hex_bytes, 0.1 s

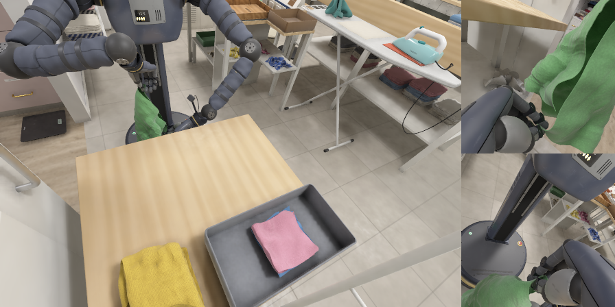R -263 481 656, 0 100 0, 3 0 100, 0, tips 15 50 122, 23 54 127, 4 47 125, -13 47 122, -28 49 110. L -214 720 671, -83 53 18, 20 0 98, 0, tips 14 -50 122, 22 -55 127, 3 -46 123, -13 -47 122, -28 -49 109. Base. Camera 1389, 9 77 63, 99 -12 0

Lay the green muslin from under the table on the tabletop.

8077FF7FB8018028CCFFE80080080080080080080080080080080080080080080081A8257C18317CF7EAFFF800800800800800800800800800800800800800800800800800800
